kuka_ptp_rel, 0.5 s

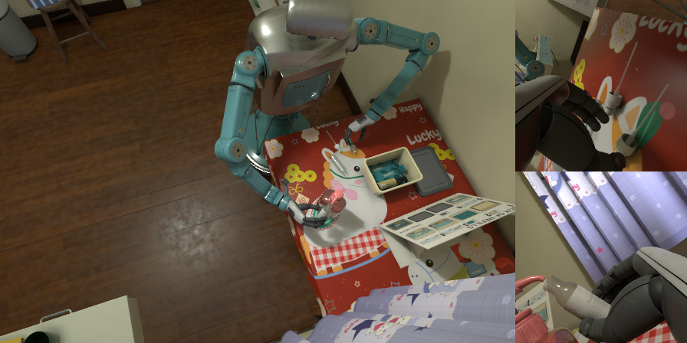R joints 81 36 -122 71 -84 -57 -115, 646 -148 825, 37 93 -5, 88 -34 32, 25, tips 15 25 125, 21 65 126, 5 66 126. L joints 56 71 -85 129 59 -27 -46, 373 184 724, 41 -6 -91, 11 99 -1, 41, tips 15 -19 124, 21 -75 125, 5 -75 125. Torso joints 209. Base. Camera 834 -537 2061, -34 17 -93, 39 92 3

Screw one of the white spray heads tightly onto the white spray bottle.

R: PTP_REL {A1 0.02, A2 0.02, A3 0.01, A4 0.09, A5 0.03, A6 0.01, A7 -0.09}
R: GRIP(10.0)
L: PTP_REL {A1 -0.66, A2 0.35, A3 -0.06, A4 0.29, A5 -1.53, A6 0.50, A7 0.55}
L: GRIP(40.7)
